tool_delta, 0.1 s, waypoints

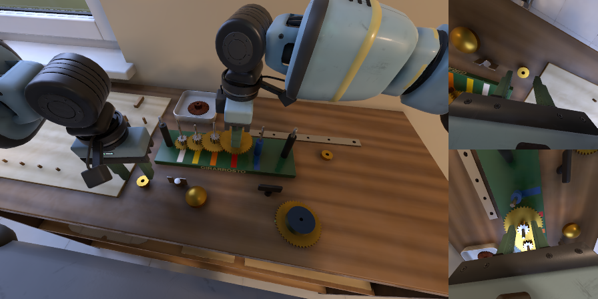R 29 319 286, -1 100 0, -11 0 -99, 33. L -190 347 201, 1 100 0, -100 1 -3, 44. Base. Head 9 52. Camera 1196, 0 79 61, 100 0 0

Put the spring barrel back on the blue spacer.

R500500486499500500500 L500500500500500501500 B500500501 E499500
